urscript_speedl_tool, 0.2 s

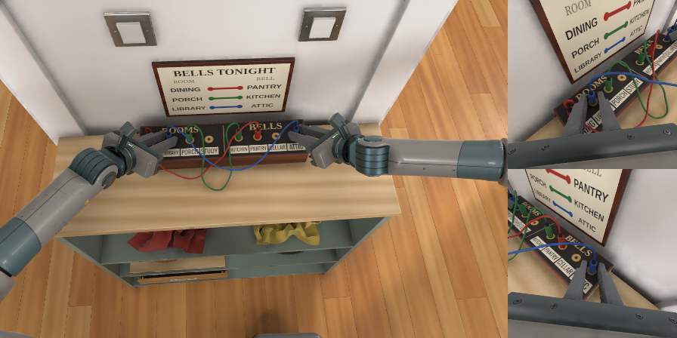R 153 882 528, -48 65 59, 77 0 64, 24. L -183 881 501, 39 64 66, 86 0 -51, 23. Base. Camera 957, 4 90 43, 100 -4 0

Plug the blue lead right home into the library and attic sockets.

speedl(in_tool([0.001, -0.002, -0.003, 0.00, 0.00, 0.00]), a=5) # right
rq_move(207) # right
speedl(in_tool([0.000, 0.001, -0.002, 0.00, 0.00, 0.00]), a=5) # left
rq_move(207) # left
set_base([0.000, 0.000, 0.00])
